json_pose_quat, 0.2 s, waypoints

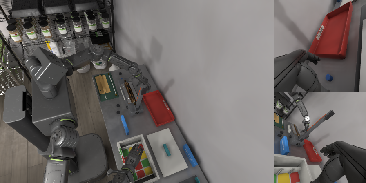R 365 -340 1042, 31 33 -89, 61 65 45, 81, tips 13 -11 103, 18 89 104, 3 89 105, -11 90 102, -24 88 86. L 644 175 891, 0 0 -100, -77 64 0, 81, tips 12 10 103, 20 -89 104, 5 -89 106, -8 -34 56, -18 -33 50. Base. Camera 232 -575 1978, 26 54 -80, 93 -35 7
{"right": {"position": [0.365, -0.340, 1.042], "rotation": [0.084, 0.356, 0.906, 0.215], "gripper": 0.081, "thumb": [0.013, -0.011, 0.103], "index": [0.018, 0.089, 0.104], "middle": [0.003, 0.089, 0.105], "ring": [-0.011, 0.090, 0.102], "little": [-0.024, 0.088, 0.086]}, "left": {"position": [0.644, 0.175, 0.891], "rotation": [0.000, -0.424, 0.906, 0.002], "gripper": 0.081, "thumb": [0.012, 0.010, 0.103], "index": [0.020, -0.089, 0.104], "middle": [0.005, -0.089, 0.106], "ring": [-0.008, -0.034, 0.056], "little": [-0.018, -0.033, 0.050]}, "base": [0.000, 0.000, 0.000]}

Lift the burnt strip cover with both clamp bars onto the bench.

{"right": {"thumb": [0.013, -0.010, 0.104], "little": [-0.023, 0.088, 0.086]}, "left": {"position": [0.644, 0.175, 0.904], "gripper": 0.074, "thumb": [0.012, 0.000, 0.104], "index": [0.020, -0.083, 0.105], "middle": [0.005, -0.083, 0.105], "little": [-0.018, -0.032, 0.049]}}
